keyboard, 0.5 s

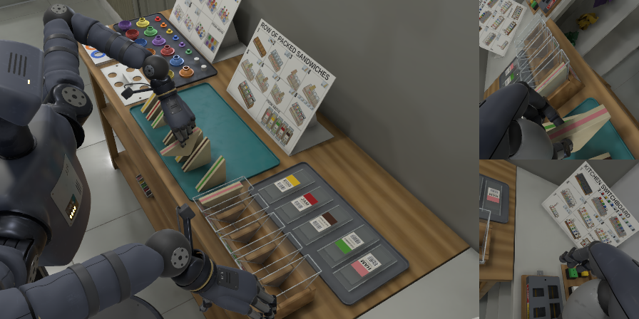R -3 809 429, 0 100 0, 100 0 1, 96, tips 15 -12 123, 21 106 124, 4 106 125, -13 107 122, -28 104 102. L -172 953 1032, 10 99 6, -50 -1 87, 6, tips 15 -33 124, 15 -63 125, 7 -45 63, -10 -42 57, -22 -41 51. Base. Camera 1111, 0 71 71, 100 0 0

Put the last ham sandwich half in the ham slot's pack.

L> d69 r18 s100 k7 j11 x6
